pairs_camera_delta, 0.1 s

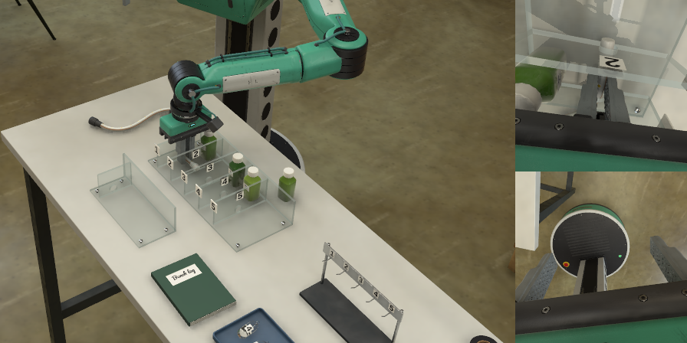R -387 -457 2037, -7 76 64, -88 -35 32, 110. L -168 -35 1835, -8 76 64, -79 35 -51, 9. Base. Camera 1183, 7 -76 -64

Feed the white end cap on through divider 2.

R: position x=+0 y=+0 z=+0 rotation rx=-0.1 ry=+0.0 rz=+0.0 | L: position x=+5 y=+4 z=-4 rotation rx=+0.0 ry=+0.0 rz=+0.1 grip=-9 | base forward=+0 left=+0 turn_left=+0.0
